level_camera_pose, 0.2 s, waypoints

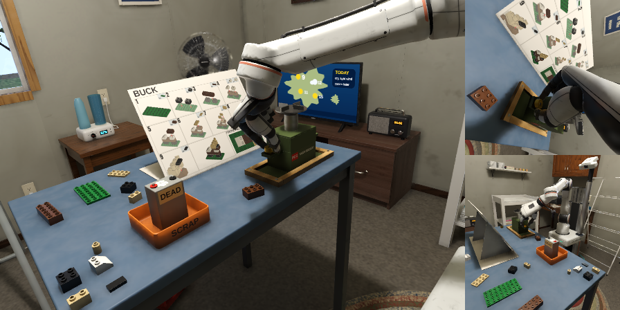R 73 302 797, 43 86 28, -55 1 83, 14, tips 19 41 176, 22 91 178, 9 64 89, -15 61 79, -31 59 72. Base. Camera 398, -3 37 93, 100 9 0
R518576449543586528445501583014t500500500i500500500m500500500r500500500l500500500 B500500500

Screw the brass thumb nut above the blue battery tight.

R519575449522587545410500544015i499501500m501496508r501498505l501497505
